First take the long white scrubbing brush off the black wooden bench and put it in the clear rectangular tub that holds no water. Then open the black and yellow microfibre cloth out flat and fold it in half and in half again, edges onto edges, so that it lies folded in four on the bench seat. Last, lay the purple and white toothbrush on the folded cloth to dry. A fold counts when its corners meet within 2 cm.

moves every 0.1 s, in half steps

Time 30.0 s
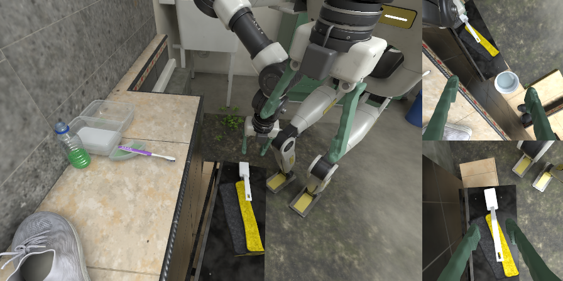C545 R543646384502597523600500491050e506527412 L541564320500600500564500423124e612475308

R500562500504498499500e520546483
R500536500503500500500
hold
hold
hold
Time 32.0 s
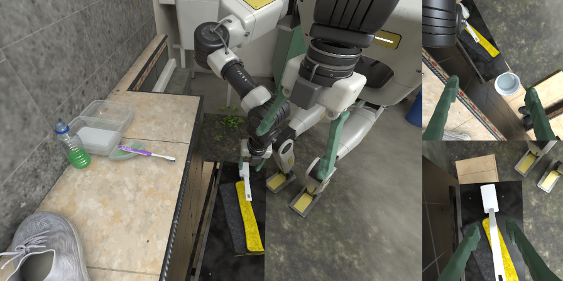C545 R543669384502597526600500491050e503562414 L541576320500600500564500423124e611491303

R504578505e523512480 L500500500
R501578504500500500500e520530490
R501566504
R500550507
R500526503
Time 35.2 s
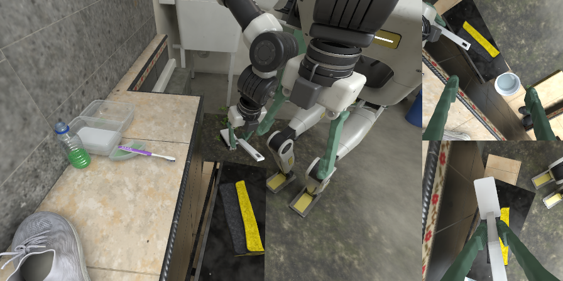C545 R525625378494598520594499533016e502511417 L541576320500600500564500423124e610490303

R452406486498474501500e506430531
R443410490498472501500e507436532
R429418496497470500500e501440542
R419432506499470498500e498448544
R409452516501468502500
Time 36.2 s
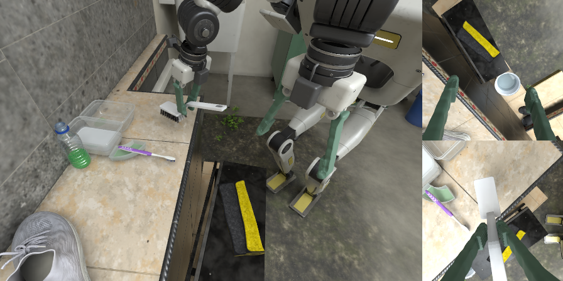C545 R481598384484598513563500578016e496492440 L541576320500600500564500423124e610491303

R398498534501474504500e474510545
R398498534501472504500e471518544
R396500535501472502500e474518542
R396500535502472503500e472528539
R398500534501474504500e475526536
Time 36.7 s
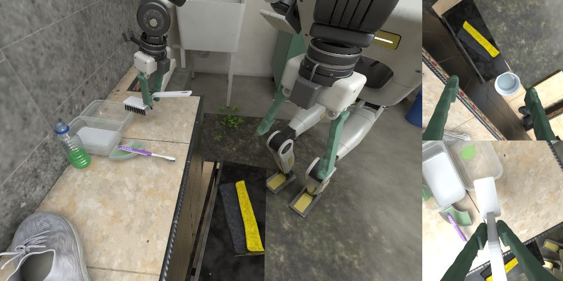C545 R453598393479597509541500591016e488497451 L541576320500600500564500423124e611491303

R399500536501474504500e480522533
R407500533501470504500e478528531
R416506528501470504500e480528527
R424524525501480504500e482534516
R434548522501488502500e479552506
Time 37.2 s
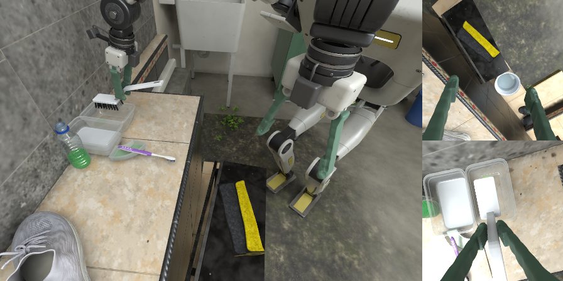C545 R429600402475597504518500598016e483504458 L541575320500600500564500423124e611491303

R455572514e478560501
R475584506
R488572501
R496550501
R499526498
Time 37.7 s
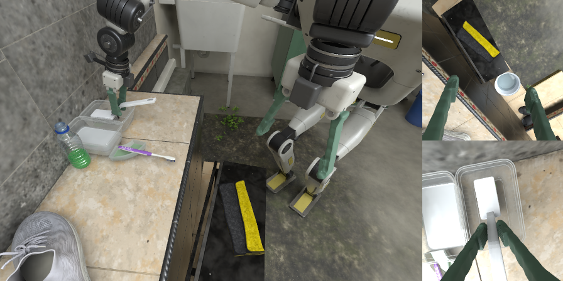C545 R422618404475597504516500599016e479518457 L541576320500600500564500423124e610491303

hold
hold
hold
R501500502500500500526
hold
R500500500
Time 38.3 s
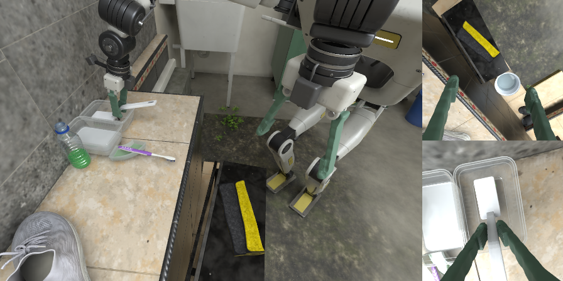C545 R422619404475597504516500599018e479518457 L541576320500600500564500423124e610491303

hold
hold
hold
hold
hold
L497516500500510500460e498498504
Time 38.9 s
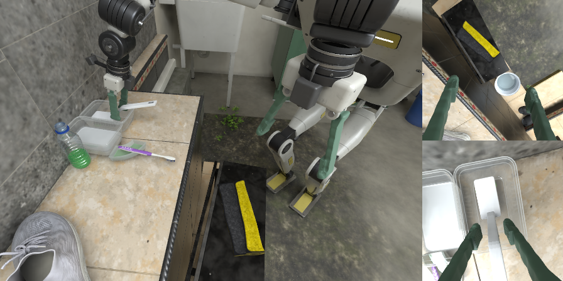C545 R422619404475597504516500599042e479518457 L541576320500600500564500423124e610491303

R500494500 L494534499502522499460e495498506
R503470500 L493548500502530499460e491508502
R506440501 L492554499500534500460
R517416500 L493558498500536500460
R528408497500502500500 L493558498500536500460
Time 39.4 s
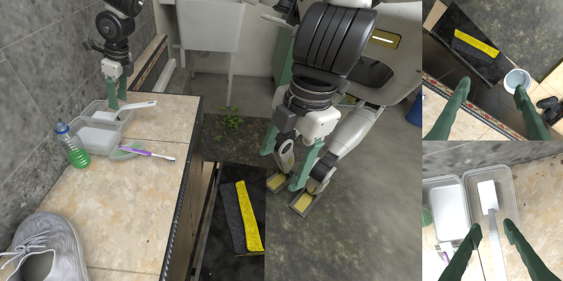C545 R425605403475597504516500599042e480512459 L539590320501600500538500408081e608494303

R550432493499510498500e513454510 L492560499500536500460
R573466490498520497500e509470508 L492558499500538500460
R592490486496524495500e504484509 L490558500500538500465
R604498482495524494500e502492509 L490558497500536500500
R608500481495524494500e506486501 L492560499502536499500
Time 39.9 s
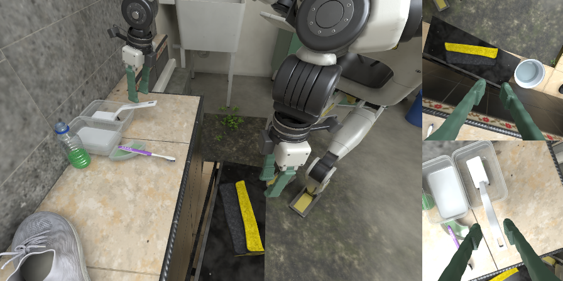C545 R447598400478597504534504594042e482504463 L537606320502600500504500400028e603502303

R610502480495524494500e511476492 L492558499503536500500
R610502480497524492500e510480487 L492558499500538500500
R611502481496526491500e508488484 L492558496500538500500
R610504480494526492500e513482480 L492560499500536500500
R610504480494526492500e516478475 L492558499501536502500
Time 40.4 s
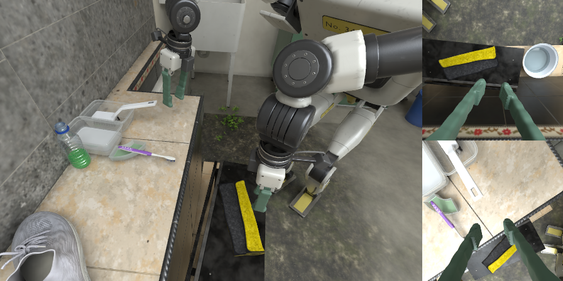C545 R476599395483598504555506584042e485499460 L534622319503600500470501405028e597509304

R612512479496528491500e511490472 L493558498501536502500
R609522478496530491500e505506466 L490556497500536500500e481538504
R600542477494530492500e498524461 L491560502500538500500e481544502
R589558475494532492500e496538458 L490560500503538500500e484544505
R576576478496532491500e494552455 L492558496503536500500e484548502
